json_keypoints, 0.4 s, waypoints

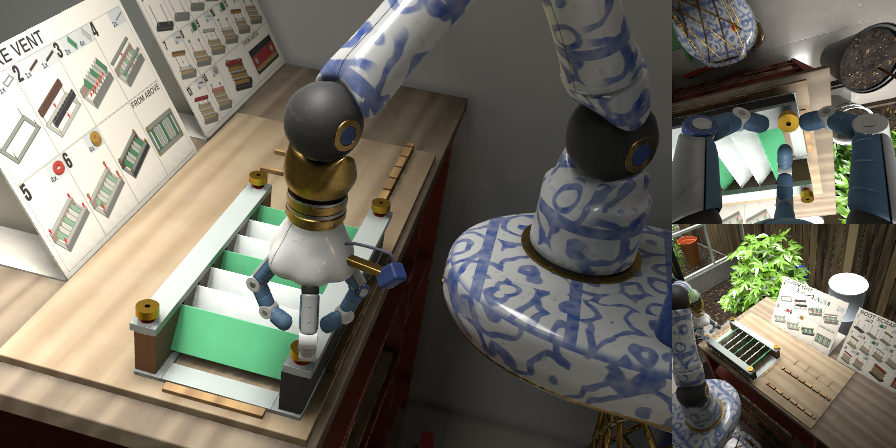R 339 351 110, -1 0 -100, 69 73 0, 37, tips 0 -27 132, 25 12 132, -21 14 132. Camera 147 1092 707, 19 -84 -51, -96 -28 9
{"arm": {"points": [340.0, 351.0, 230.3, 319.8, 330.4, 110.4, 358.9, 371.6, 110.2], "thumb": [0.0, -26.5, 132.4], "index": [25.0, 11.8, 132.0], "middle": [-21.2, 13.6, 131.6]}}

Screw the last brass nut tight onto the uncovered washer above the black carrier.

{"arm": {"points": [342.3, 297.4, 303.8, 318.5, 265.0, 183.8, 365.3, 329.9, 183.7], "thumb": [0.0, -38.5, 139.7], "index": [33.2, 18.7, 139.1], "middle": [-32.8, 19.4, 139.2]}}
